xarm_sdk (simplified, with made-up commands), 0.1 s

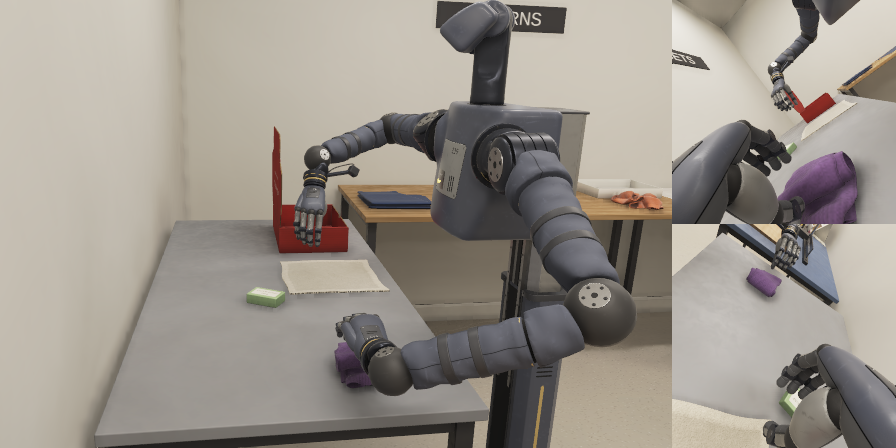R 367 -280 153, 0 0 -100, 26 97 0, 40, tips 15 19 124, 21 74 125, 4 75 126, -13 75 121, -28 76 110. L 341 200 72, 4 -69 -72, -4 72 -70, 40, tips 15 -19 124, 21 -74 125, 4 -74 125, -13 -73 122, -28 -76 110. Base. Camera 581 1211 586, -17 -95 -25, -99 17 3
right.set_servo_cartesian([366.6, -279.6, 152.9, 179.9, 0.0, 165.0])
right.set_gripper_position(357)
right.move_thumb(15.3, 19.0, 124.3)
right.move_index(21.2, 74.1, 125.3)
right.move_middle(3.7, 74.7, 125.5)
right.move_ring(-12.6, 74.7, 121.3)
right.move_little(-27.9, 76.4, 109.5)
left.set_servo_cartesian([341.0, 200.2, 72.2, -135.9, 0.0, -176.7])
left.set_gripper_position(350)
left.move_thumb(15.1, -19.4, 124.3)
left.move_index(21.1, -74.1, 125.3)
left.move_middle(4.0, -73.8, 125.3)
left.move_ring(-12.5, -73.1, 121.9)
left.move_little(-27.9, -75.6, 109.6)
base.move(0.0, 0.0, 0.0)

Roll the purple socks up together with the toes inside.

right.set_servo_cartesian([366.6, -279.8, 152.8, 179.9, 0.0, 164.9])
right.set_gripper_position(358)
right.move_thumb(15.4, 18.9, 124.3)
right.move_index(21.5, 74.1, 125.3)
right.move_ring(-12.5, 74.6, 121.3)
right.move_little(-27.7, 76.0, 109.3)
left.set_servo_cartesian([340.4, 200.4, 90.5, -142.1, -0.2, -176.8])
left.set_gripper_position(339)
left.move_thumb(15.1, -19.6, 124.3)
left.move_index(21.2, -73.7, 125.1)
left.move_middle(3.9, -74.2, 125.2)
left.move_ring(-12.5, -73.7, 122.0)
left.move_little(-27.6, -75.5, 109.5)
